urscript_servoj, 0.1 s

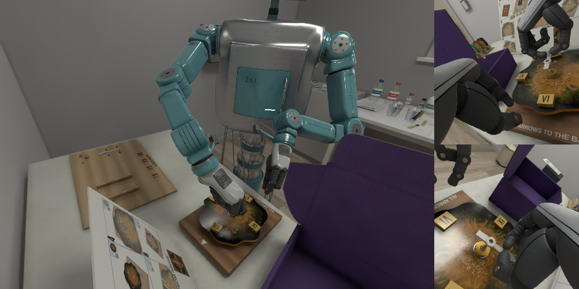R joints 70 11 -73 50 89 -54 -36, 578 -25 872, -11 3 -99, 43 90 -2, 0, tips 18 35 106, 19 56 108, 7 44 65. L joints 25 22 -53 116 -15 -78 75, 469 68 883, 29 -21 -93, -94 -22 -25, 5, tips 15 -32 125, 15 -61 125, 6 -43 74. Torso joints 340. Base. Camera 953 16 1288, -85 -18 -50, -24 97 5
servoj([1.2272, 0.1996, -1.2796, 0.8674, 1.5619, -0.9508, -0.6237]) # right
rq_move(255) # right
set_thumb([0.018, 0.035, 0.106]) # right
set_index([0.019, 0.056, 0.108]) # right
set_middle([0.007, 0.044, 0.065]) # right
servoj([0.4339, 0.3808, -0.9288, 2.0307, -0.2568, -1.3585, 1.3088]) # left
rq_move(242) # left
set_thumb([0.015, -0.032, 0.125]) # left
set_index([0.015, -0.061, 0.125]) # left
set_middle([0.006, -0.043, 0.074]) # left
set_torso([0.340])
set_base([0.000, 0.000, 0.0000])

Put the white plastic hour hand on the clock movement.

servoj([1.2306, 0.1742, -1.2692, 0.8109, 1.5830, -0.9778, -0.6512]) # right
set_thumb([0.018, 0.037, 0.105]) # right
set_index([0.020, 0.052, 0.106]) # right
rq_move(241) # left
set_thumb([0.015, -0.033, 0.125]) # left
set_base([0.000, 0.000, 0.0002])
